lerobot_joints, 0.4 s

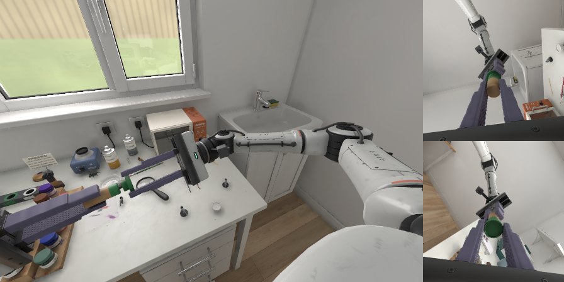R joints 70 60 -83 106 -5 44 -150, 430 -40 316, -1 100 0, 64 1 77, 35. L joints 87 58 -104 107 11 42 151, 431 26 317, 1 -100 0, 8 0 -100, 22. Torso joints 332. Base. Head -35 34. Camera 143 -50 580, 68 -47 -56, -57 -82 0
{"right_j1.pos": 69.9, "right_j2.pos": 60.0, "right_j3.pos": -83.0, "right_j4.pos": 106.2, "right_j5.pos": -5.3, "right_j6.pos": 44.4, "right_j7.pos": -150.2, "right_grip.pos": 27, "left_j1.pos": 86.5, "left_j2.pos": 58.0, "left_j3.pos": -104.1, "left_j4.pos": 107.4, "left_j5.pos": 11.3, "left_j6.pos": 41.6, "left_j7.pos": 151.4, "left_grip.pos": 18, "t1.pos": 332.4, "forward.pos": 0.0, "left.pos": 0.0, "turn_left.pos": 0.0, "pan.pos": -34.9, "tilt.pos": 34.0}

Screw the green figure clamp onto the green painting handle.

{"right_j1.pos": 75.4, "right_j2.pos": 59.6, "right_j3.pos": -89.8, "right_j4.pos": 106.3, "right_j5.pos": -0.6, "right_j6.pos": 43.6, "right_j7.pos": -126.5, "right_grip.pos": 20, "left_j1.pos": 80.7, "left_j2.pos": 58.6, "left_j3.pos": -96.8, "left_j4.pos": 107.3, "left_j5.pos": 5.8, "left_j6.pos": 41.3, "left_j7.pos": 128.2, "left_grip.pos": 0, "t1.pos": 332.2, "forward.pos": 0.0, "left.pos": 0.0, "turn_left.pos": 0.0, "pan.pos": -34.9, "tilt.pos": 34.0}
